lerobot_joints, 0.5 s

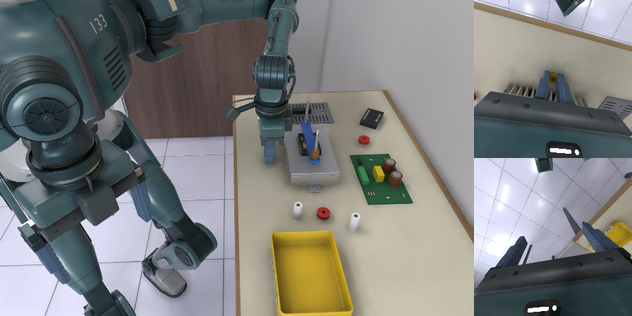R joints 108 42 -90 114 -73 95 -108, 390 -144 946, 0 0 -100, 0 100 0, 110. L joints 72 73 -84 131 79 -85 102, 329 274 774, 0 0 -100, -68 73 0, 15. Torso joints 269. Base. Camera 710 -232 1325, -52 54 -66, 74 67 -3
{"right_j1.pos": 107.9, "right_j2.pos": 42.3, "right_j3.pos": -90.0, "right_j4.pos": 113.6, "right_j5.pos": -73.0, "right_j6.pos": 95.4, "right_j7.pos": -107.8, "right_grip.pos": 100, "left_j1.pos": 72.5, "left_j2.pos": 72.8, "left_j3.pos": -84.5, "left_j4.pos": 131.1, "left_j5.pos": 78.6, "left_j6.pos": -84.7, "left_j7.pos": 101.6, "left_grip.pos": 14, "t1.pos": 269.1, "forward.pos": 0.0, "left.pos": 0.0, "turn_left.pos": 0.0}

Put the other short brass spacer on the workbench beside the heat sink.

{"right_j1.pos": 107.9, "right_j2.pos": 42.3, "right_j3.pos": -90.0, "right_j4.pos": 113.6, "right_j5.pos": -73.0, "right_j6.pos": 95.4, "right_j7.pos": -107.8, "right_grip.pos": 100, "left_j1.pos": 72.4, "left_j2.pos": 72.8, "left_j3.pos": -84.5, "left_j4.pos": 131.1, "left_j5.pos": 78.5, "left_j6.pos": -84.6, "left_j7.pos": 101.7, "left_grip.pos": 25, "t1.pos": 269.0, "forward.pos": 0.0, "left.pos": 0.0, "turn_left.pos": 0.0}
